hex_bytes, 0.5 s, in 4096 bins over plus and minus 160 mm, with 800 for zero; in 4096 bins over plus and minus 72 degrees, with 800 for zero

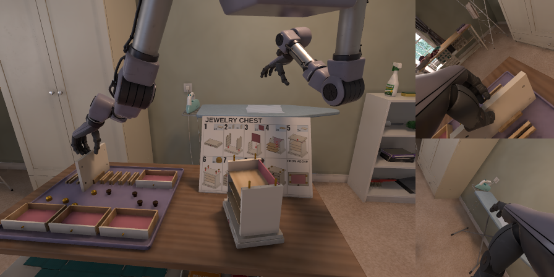R 310 140 1108, 3 99 12, -39 -10 92, 96, tips 15 -37 107, 29 132 104, 5 133 105, -19 133 102, -45 125 81. L -485 370 882, 0 100 0, 97 0 -25, 24, tips 15 -28 124, 22 -66 125, 5 -66 125, -13 -67 122, -32 -67 110. Base. Camera 1329, -1 35 94, 100 2 0

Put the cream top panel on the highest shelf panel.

8008008008008008000008008008008008008008008008008008008008008008008007FD8D2800800800BF9800800800800800800800800800800800800800800800800800800
